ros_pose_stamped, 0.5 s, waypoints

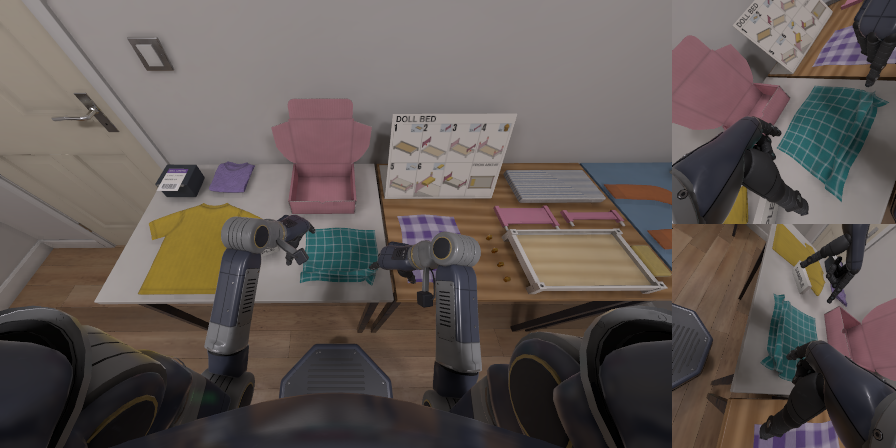R 352 -157 863, 4 -17 -98, 40 90 -14, 72, tips 15 -12 123, 16 106 124, 6 43 74, -10 40 66, -22 39 60. L 422 98 902, 0 0 -100, -86 51 0, 72, tips 15 12 123, 15 -106 124, 6 -44 74, -10 -40 66, -22 -39 60. Base. Head 0 56. Camera 103 0 1486, 56 0 -83, 0 -100 0
right_pose: {position: {x: 0.3525, y: -0.1574, z: 0.8628}, orientation: {x: 0.203, y: 0.975, z: -0.080, w: 0.039}}
right_gripper: {position: 0.0717}
right_thumb: {thumb_x: 0.0146, thumb_y: -0.0122, thumb_z: 0.1228}
right_index: {index_x: 0.0157, index_y: 0.1058, index_z: 0.1237}
right_middle: {middle_x: 0.0065, middle_y: 0.0434, middle_z: 0.0742}
right_ring: {ring_x: -0.0102, ring_y: 0.0402, ring_z: 0.0663}
right_little: {little_x: -0.0217, little_y: 0.0387, little_z: 0.0598}
left_pose: {position: {x: 0.4217, y: 0.0979, z: 0.9017}, orientation: {x: 0.495, y: -0.869, z: 0.000, w: 0.002}}
left_gripper: {position: 0.0715}
left_thumb: {thumb_x: 0.0149, thumb_y: 0.0119, thumb_z: 0.1230}
left_index: {index_x: 0.0152, index_y: -0.1056, index_z: 0.1237}
left_middle: {middle_x: 0.0061, middle_y: -0.0437, middle_z: 0.0744}
left_ring: {ring_x: -0.0097, ring_y: -0.0400, ring_z: 0.0658}
left_little: {little_x: -0.0217, little_y: -0.0389, little_z: 0.0600}
base: {forward: 0.0000, left: 0.0000, turn_left: 0.000}
head: {pan: 0.000, tilt: 0.978}

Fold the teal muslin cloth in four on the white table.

right_pose: {position: {x: 0.3612, y: -0.0907, z: 0.8977}, orientation: {x: 0.135, y: 0.991, z: -0.002, w: 0.000}}
right_gripper: {position: 0.0721}
right_thumb: {thumb_x: 0.0146, thumb_y: -0.0125, thumb_z: 0.1234}
right_index: {index_x: 0.0164, index_y: 0.1059, index_z: 0.1234}
right_middle: {middle_x: 0.0066, middle_y: 0.0431, middle_z: 0.0747}
right_ring: {ring_x: -0.0104, ring_y: 0.0403, ring_z: 0.0668}
right_little: {little_x: -0.0215, little_y: 0.0387, little_z: 0.0596}
left_pose: {position: {x: 0.4216, y: 0.0982, z: 0.9019}, orientation: {x: 0.495, y: -0.869, z: 0.001, w: 0.002}}
left_thumb: {thumb_x: 0.0149, thumb_y: 0.0120, thumb_z: 0.1230}
left_index: {index_x: 0.0151, index_y: -0.1056, index_z: 0.1238}
left_middle: {middle_x: 0.0061, middle_y: -0.0436, middle_z: 0.0743}
left_ring: {ring_x: -0.0096, ring_y: -0.0399, ring_z: 0.0656}
left_little: {little_x: -0.0215, little_y: -0.0389, little_z: 0.0599}
base: {forward: -0.0001, left: 0.0001, turn_left: 0.000}
